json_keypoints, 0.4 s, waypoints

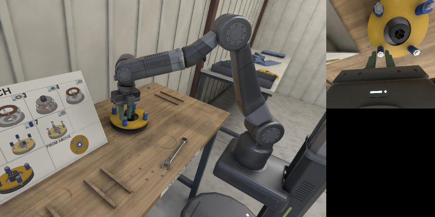R 555 313 86, 0 0 -100, -25 -97 0, 25. Base. Camera 71 816 536, 45 -75 -49, -81 -57 13
{"arm": {"points": [555.0, 313.4, 206.0, 560.5, 334.7, 85.9, 549.3, 291.1, 86.1]}, "base": [0.0, 0.0, 0.000]}

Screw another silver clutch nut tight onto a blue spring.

{"arm": {"points": [554.9, 313.5, 206.0, 556.6, 323.1, 86.0, 553.6, 303.2, 86.1]}, "base": [0.1, 0.0, 0.000]}
